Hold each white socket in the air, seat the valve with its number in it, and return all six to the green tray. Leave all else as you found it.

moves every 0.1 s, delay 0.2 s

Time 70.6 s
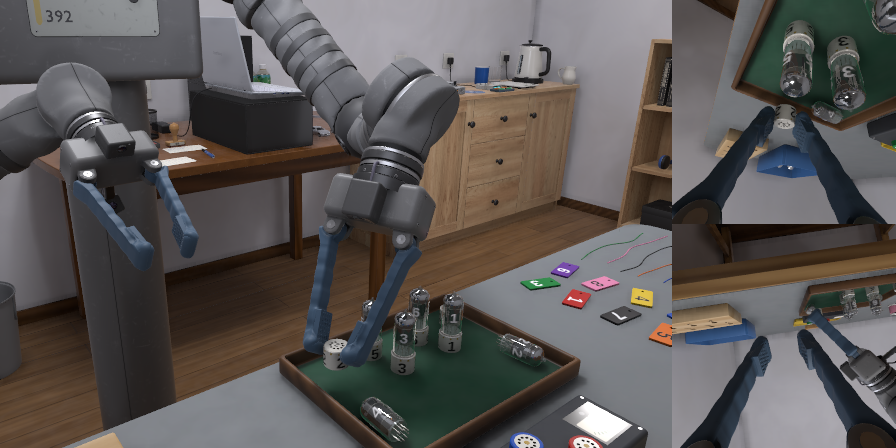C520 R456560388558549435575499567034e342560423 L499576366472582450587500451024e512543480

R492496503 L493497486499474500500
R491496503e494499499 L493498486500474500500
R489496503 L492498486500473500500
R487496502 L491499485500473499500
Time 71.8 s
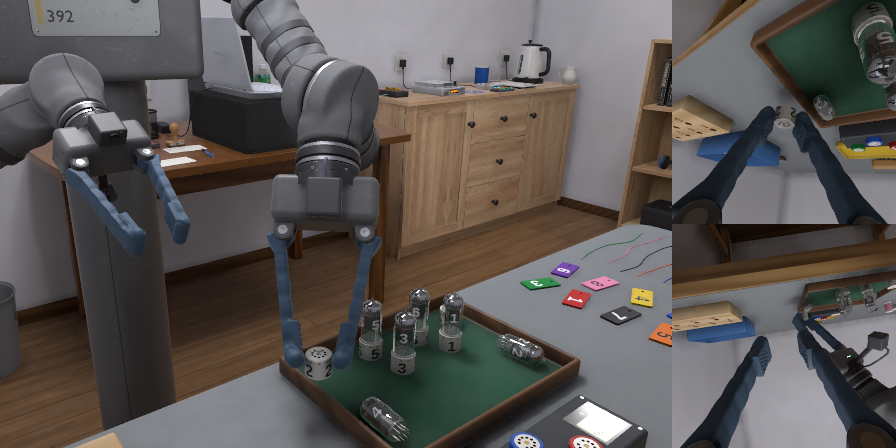C520 R454557391559549436574499567034e340560424 L496575360496582443600501495024e504547476

R499500499e502507513 L499500499
Re502507515
hold
hold
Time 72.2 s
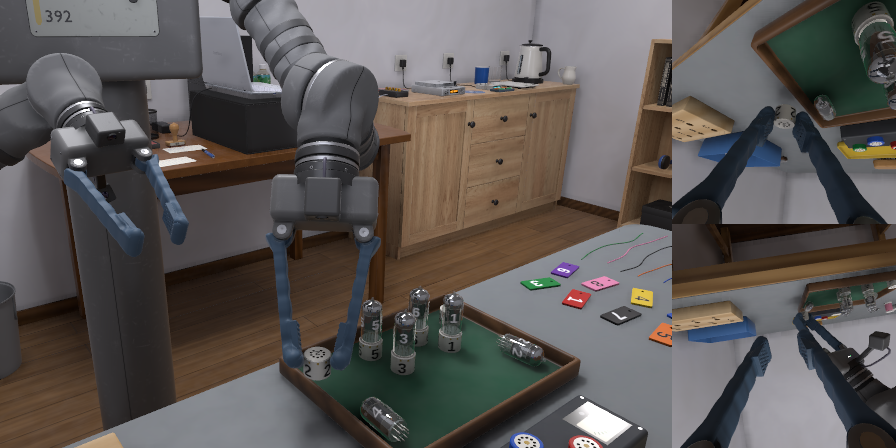C520 R454557391559549436574499567034e340561426 L495575360496582443600500494024e504547477

hold
hold
R498499500500501501500 L499501497500494500500
R496498500501501502500 L497502494500487500500
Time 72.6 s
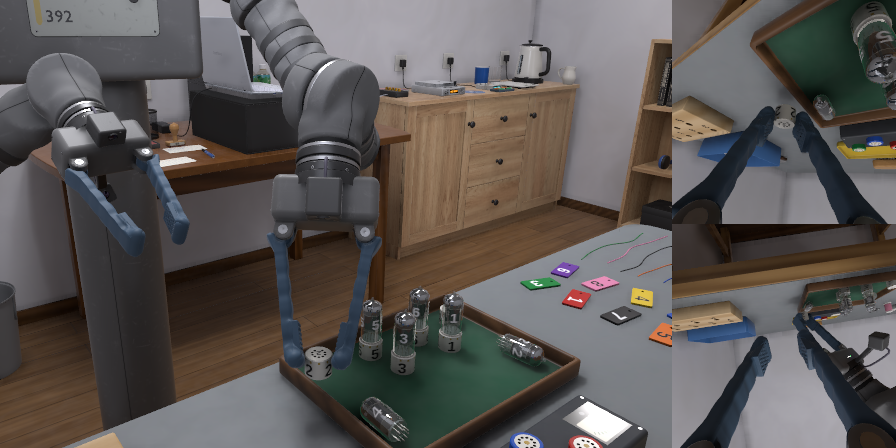C520 R454557391559549436574499567034e341562428 L496575360496582443600501494024e504547477

R494496501501502503500 L495503491500480499500
R491495501501503504500 L493503489500477499500
R490494501502504505500 L493503488500475499500
R488492501502505506500 L493503488500475499500
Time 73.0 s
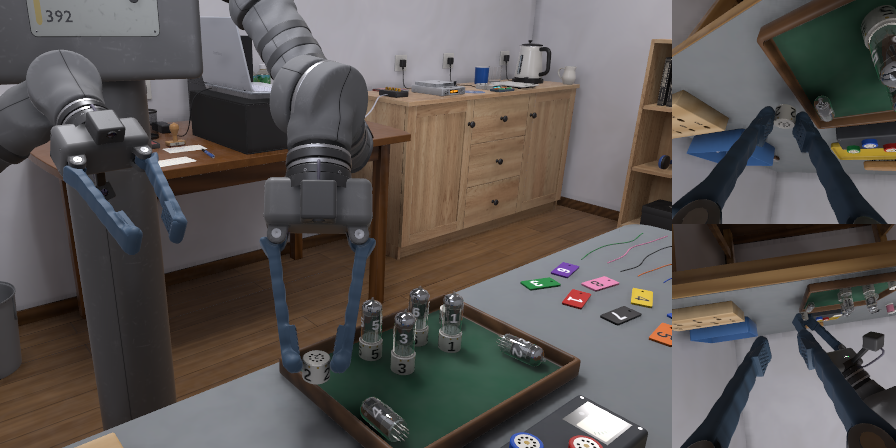C520 R453557391557551436575500566034e342563429 L495575358502582443600501505024e501548475

R487492501502505507500 L493504488500475499500
R485491502503506508500 L493504488500475499500
R484491502503506509500 L493504489500475500500
R483490502503506509500e528506520 L494504490500475500500
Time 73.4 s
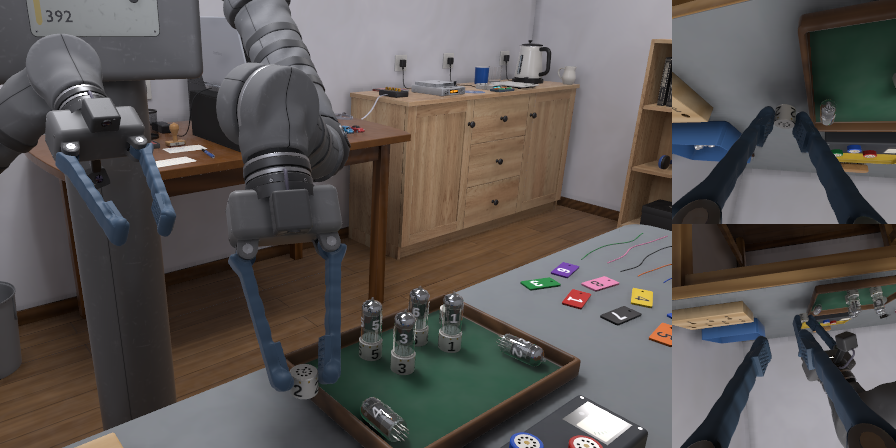C520 R449554392551555434578503563034e346565432 L493576355518582446595500531024e492549469

R483490502503506509500 L495505492500475499500
R483491501502506508500 L496506494500475499500
R485491502502506508500 L496507496500477499500
R486492501502506507500 L498508498500480499500
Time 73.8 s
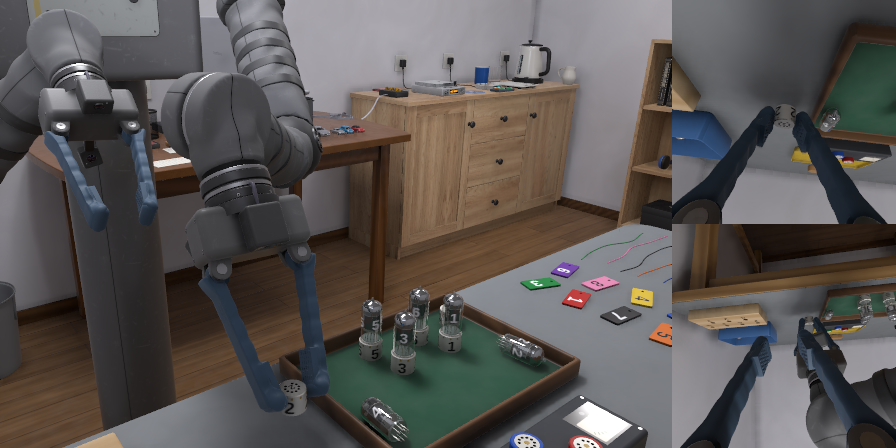C520 R444551392542561433581508558034e354567439 L491578351532582453583500556024e481548462

R488493502502505507500 L499512499500486499500
R488494501502504506500 L500516500500492500510
R490495501502504505500 L500517500500496500505
R492495501501503504500 L500515501
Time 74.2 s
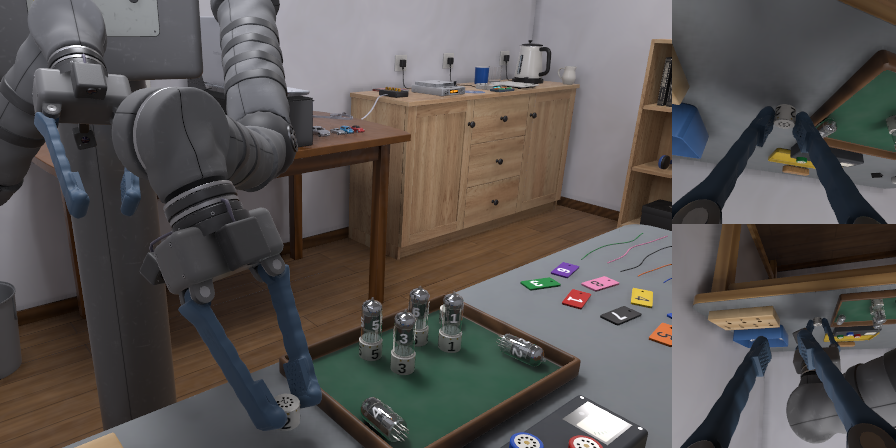C520 R440549393533566433583513554034e363568446 L491580350543582461568499574024e473545456

R495497501 L500510500
R497498501
R498499500500501501500 L500502500
hold
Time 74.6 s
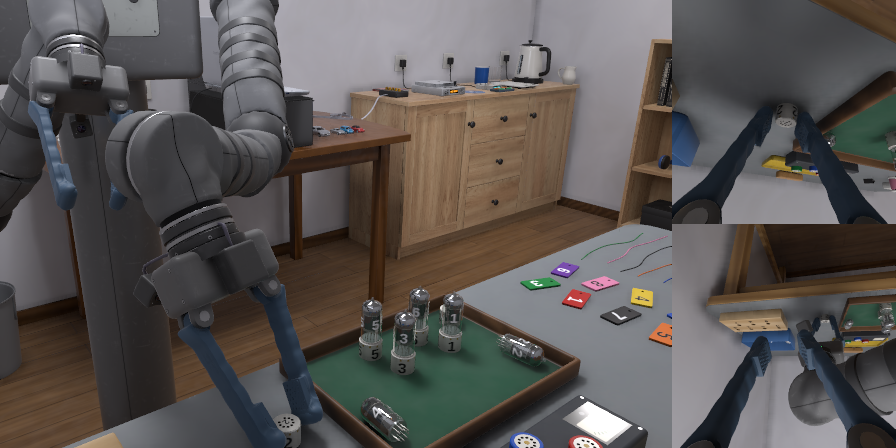C520 R437547393528569433584516552034e369568450 L490585350544582463565499576029e472546456

R500500500
hold
hold
hold
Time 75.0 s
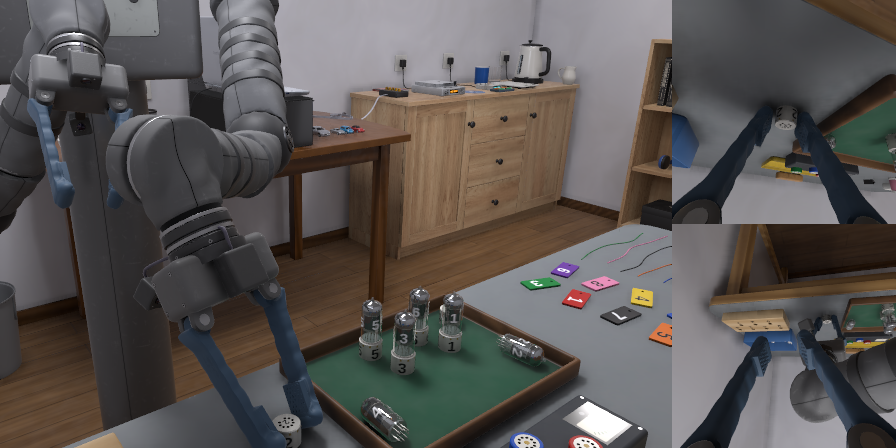C520 R436547393527569433584517551034e369568451 L490586350544582463565499576029e472546456

L498494502
L495487504500500500497e500502502
L491476507
R501500499 L491468511
R505503496500501499500 L500463516503501502500
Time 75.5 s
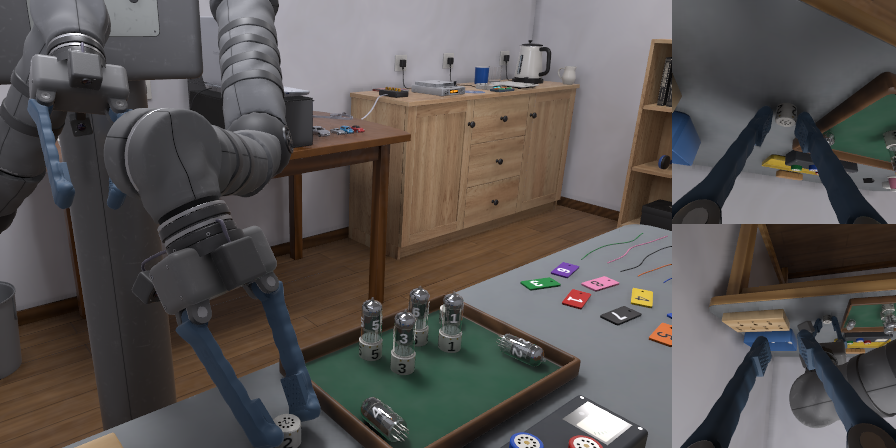C520 R436547393527569433584517551034e369568451 L490583351544582463565500576029e472546456

R511506491499501498500e496498485 L514462521507502503500
R520510484499502498500e494496475 L534467525509502504500
R527514478498502497500 L549475528509502505500
R536518471497503496500 L560484529508502504500e525498504
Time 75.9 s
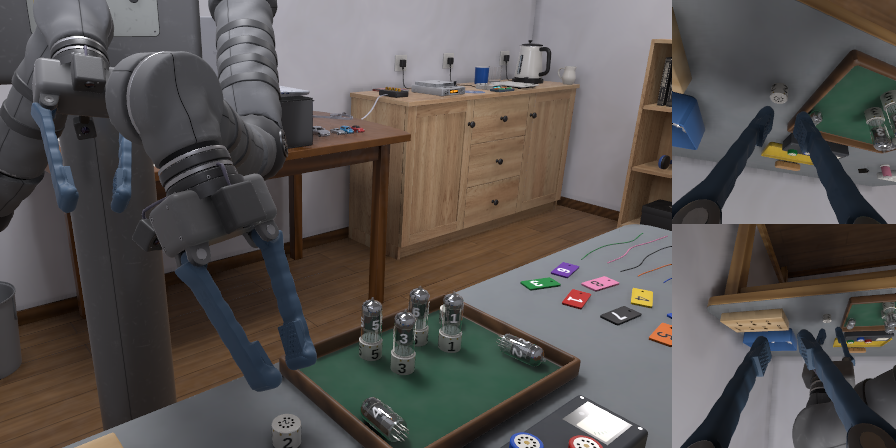C520 R438548391527568432585516550034e369568450 L490572356541584465566499575026e470547457

R543521465497503495500 L565491529507502504500e531498507
R548522460497503494500 L567495529507502503500e534497508
R552523458497503494500 L567498528506501503500e535496508
R553524457496503493500 L567500528506501503500e535495509
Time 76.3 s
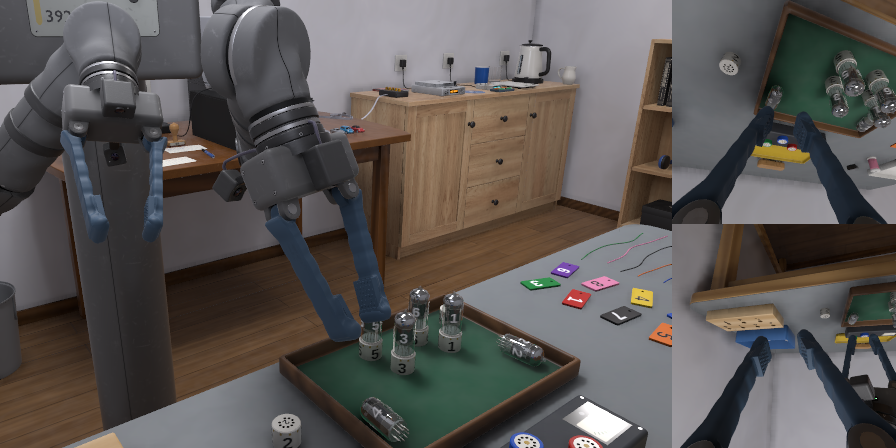C520 R450554382527565429587515546034e368565439 L508567365536588471568496573026e476546458

R553525456496503493500 L567503527506501503500e537493510
R553526456496503493500 L567505527506502503500e538491510
R552526456496503493500 L565508527506502503500e538489511
R549525459496503493500 L561511525506502504500e537488511
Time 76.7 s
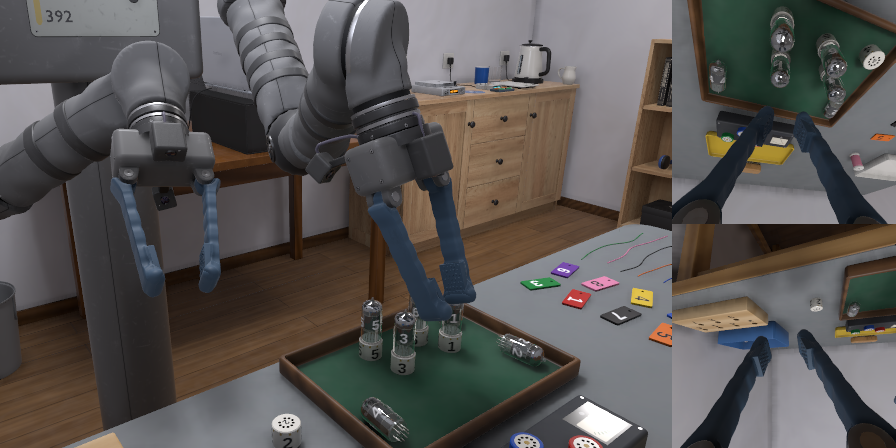C520 R467561369527561426590511542034e373559426 L530567374533591477570493571026e487545461

R545525463496503493500 L555513523506502504500
R539524469496503493500 L547516519506502503500
R532524475496503493500 L538519516506501503500
R523523483496503493500 L526521511505501503500
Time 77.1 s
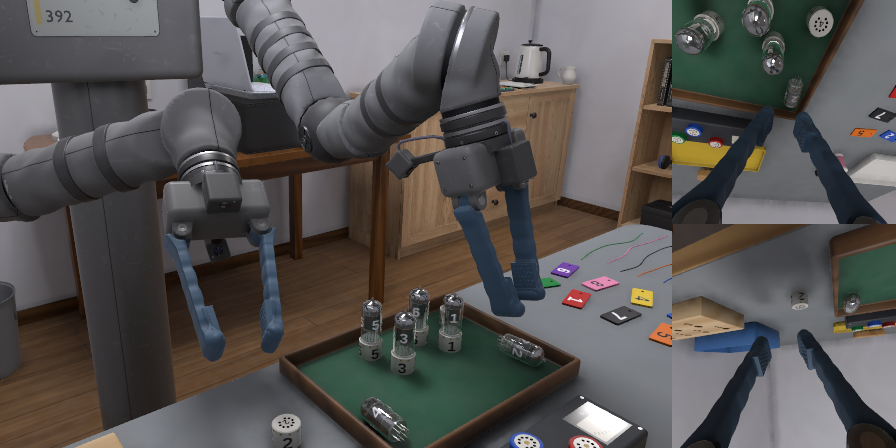C520 R482570356528556422593506537034e382551419 L549571382528594482572491569026e499541464

R514522489497502494500 L516521507504501502500
R507515495 L507515503
R503509498 L503508501
R501503500500500499500
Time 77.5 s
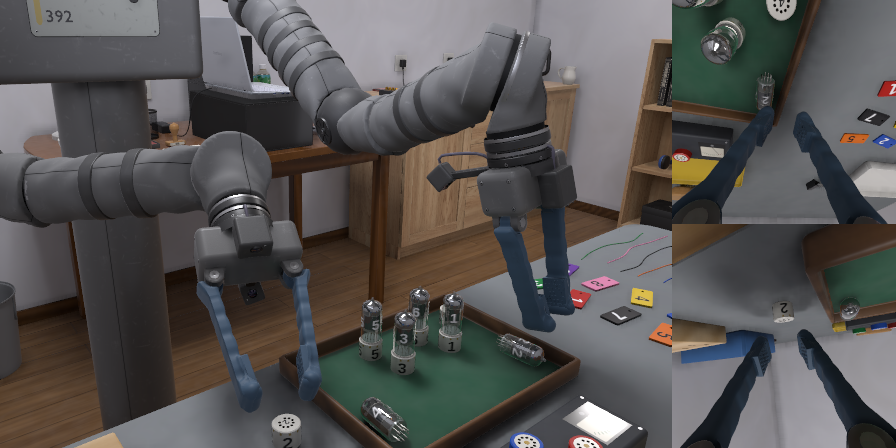C520 R489577350528551419594501534034e388547418 L557577385525596488573490568026e505538465

L501501501500500500500
hold
L500500500
hold
hold
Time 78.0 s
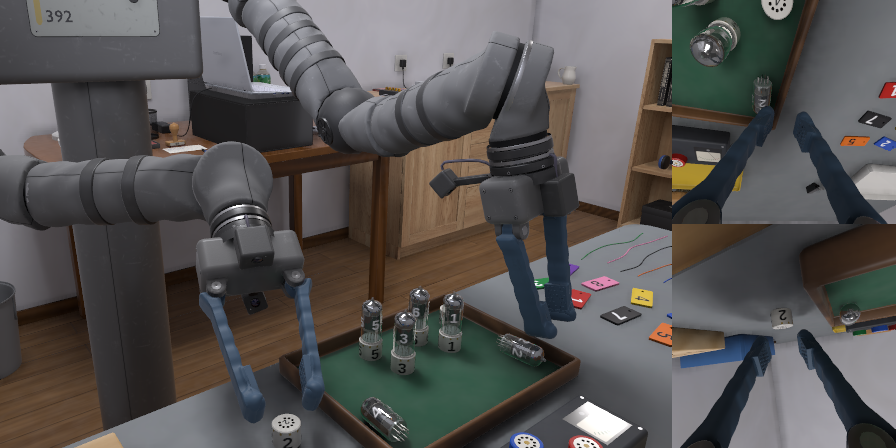C520 R489578350529550418594500534034e388547418 L558578386525596488573489567026e506538466

L499503498
L499505497
L499506497
L499505498
L496503497
L493501494
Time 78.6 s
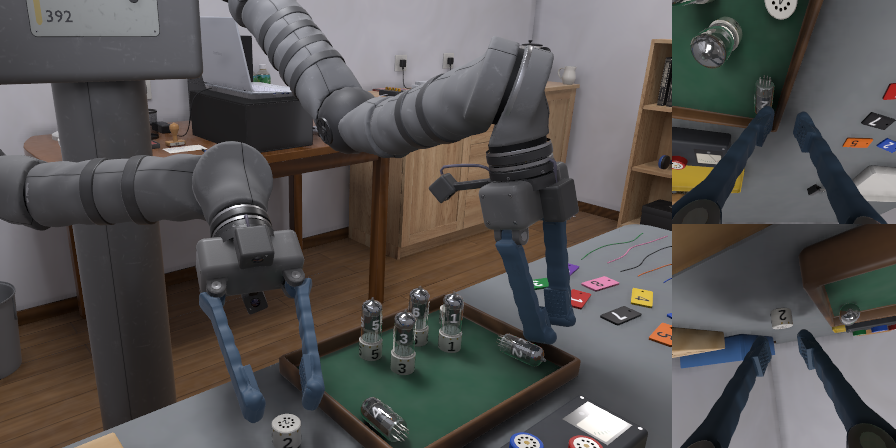C520 R489578350529550418594500534034e388547418 L557580385525596488573489568026e506538466

L490500491
L488500489
L489501490
L491501492
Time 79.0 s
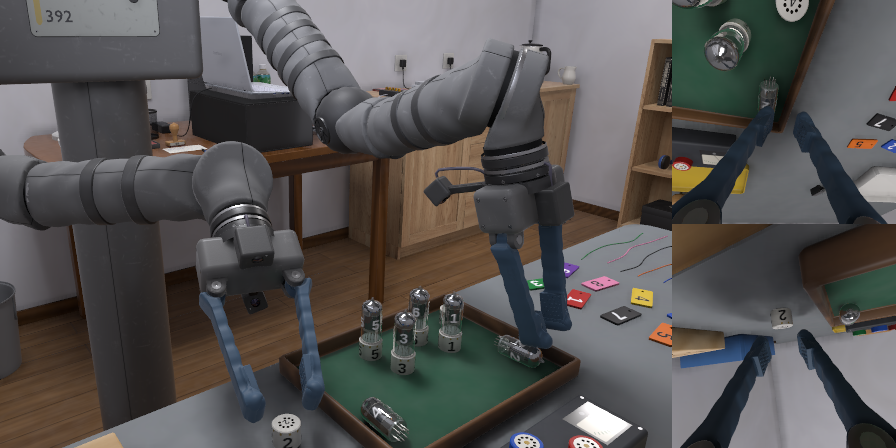C520 R489578350529550418594500534034e388547418 L555580383525596488573489568026e505538465

L494499495
L495496496500500501500
L495495494496500505500
L495495491493500508500
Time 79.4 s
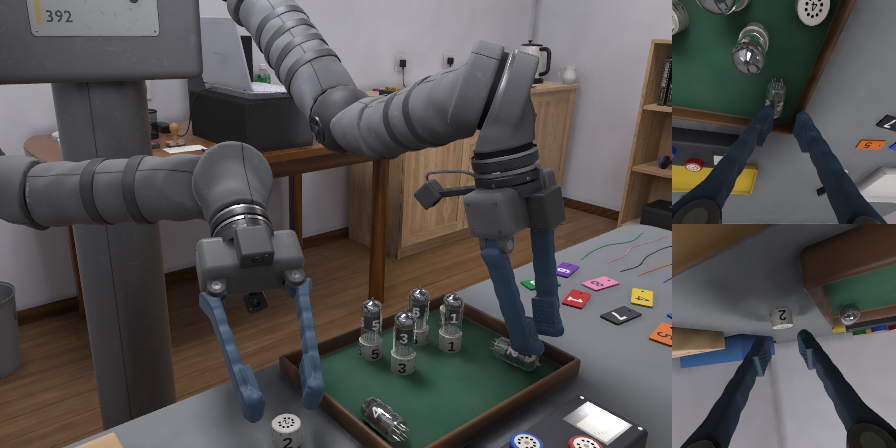C520 R489578350529550418594500534034e388547418 L553580381525596488573489567026e503537463

L496497492493500508500
hold
hold
hold
